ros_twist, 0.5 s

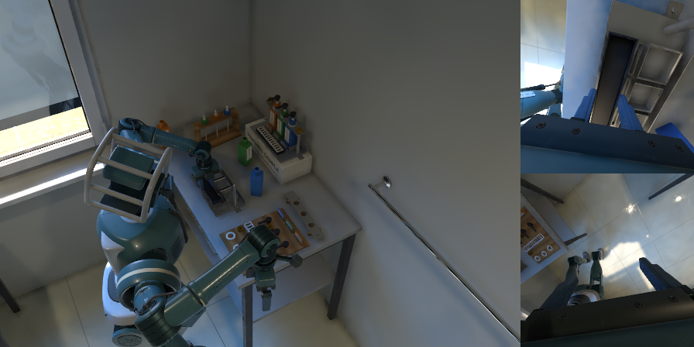R 362 -316 472, 0 0 -100, 0 -100 0, 110. L 255 460 58, 0 -1 -100, 94 35 0, 39. Base. Camera 230 -1006 1640, 12 68 -72, 99 -16 1

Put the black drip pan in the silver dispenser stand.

right_twist: {linear: {x: 0.000, y: 0.000, z: 0.000}, angular: {x: 0.00, y: 0.00, z: 0.00}}
right_gripper: {position: 0.110}
left_twist: {linear: {x: 0.000, y: -0.002, z: -0.020}, angular: {x: 0.00, y: 0.00, z: 0.00}}
left_gripper: {position: 0.035}
cmd_vel: {linear: {x: 0.000, y: 0.000}, angular: {z: 0.000}}
